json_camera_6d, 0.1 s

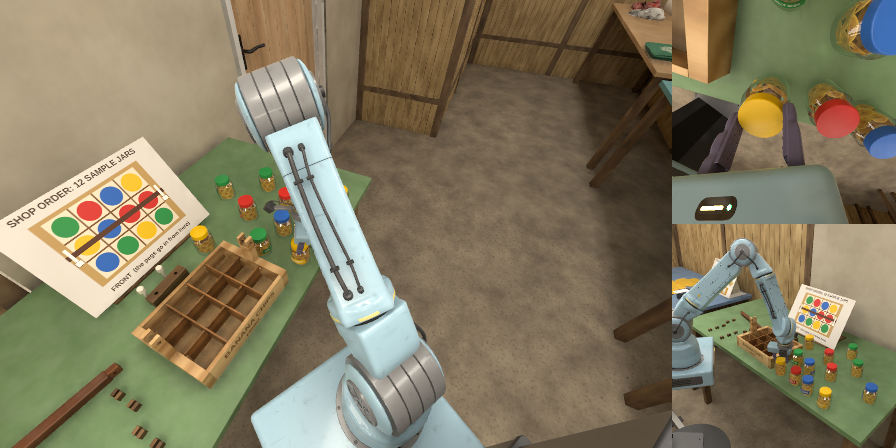R -103 33 847, -21 66 72, -8 -74 66, 46. Base. Camera 752, 0 -67 -75
{"arm": {"position": [-0.103, 0.033, 0.847], "rotation": [-0.974, -0.079, -0.213, -0.085, -0.744, 0.663], "gripper": 0.046}, "base": [0.000, 0.000, 0.000]}

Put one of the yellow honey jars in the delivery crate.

{"arm": {"position": [-0.116, 0.014, 0.810], "rotation": [-0.974, -0.078, -0.213, -0.085, -0.743, 0.664], "gripper": 0.036}, "base": [0.000, 0.000, 0.000]}
